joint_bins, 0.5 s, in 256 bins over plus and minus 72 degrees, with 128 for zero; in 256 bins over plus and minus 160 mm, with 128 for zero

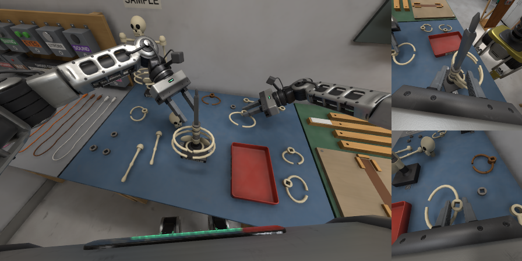R joints 69 56 -91 68 -39 56 -90, 524 -257 54, 17 75 -64, 97 -22 0, 26. L joints 78 24 -79 77 -53 87 -84, 402 -4 179, -55 -54 -64, -70 72 0, 45. Torso joints 406. Base. Head -4 53. Camera 114 -5 471, 60 -4 -80, -7 -100 0

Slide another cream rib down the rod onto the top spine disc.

149 139 130 162 116 131 161 38 125 149 129 131 124 140 113 104 128 128 128 128 128 128
